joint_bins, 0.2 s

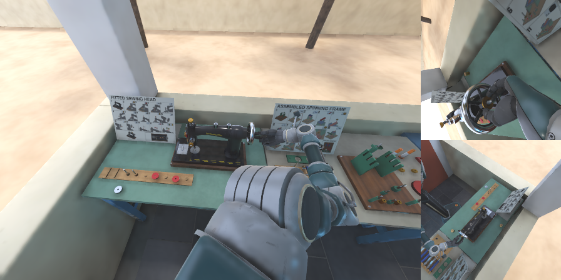R joints -41 30 70 72 106 -76 56, 178 -622 229, 88 48 -2, 23 -45 -86, 25, tips 15 28 124, 24 68 125, 7 67 125, -10 42 57, -22 41 52. Torso joints 839. Base. Head -57 50. Camera 91 -72 796, 35 -53 -77, -84 -55 0

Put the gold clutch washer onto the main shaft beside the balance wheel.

129 128 127 127 128 128 127 25 128 128 127 128 127 128 128 128 128 128 128 128 128 128 128 128 128 128 128 128 128
